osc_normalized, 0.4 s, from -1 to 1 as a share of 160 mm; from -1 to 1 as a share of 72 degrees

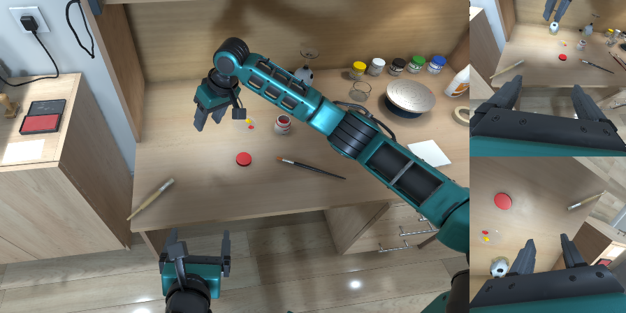R 655 -258 202, 25 14 -96, 20 96 19, 49. L 469 -13 192, 50 -71 -50, -82 -57 0, 94. Camera 294 125 771, 34 -48 -81, -80 -60 2

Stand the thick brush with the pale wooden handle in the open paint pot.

[0.120, 0.483, -0.039, 0.249, 0.088, -0.570, -0.03, 0.000, 0.000, 0.000, 0.000, 0.000, 0.000, -1.00]
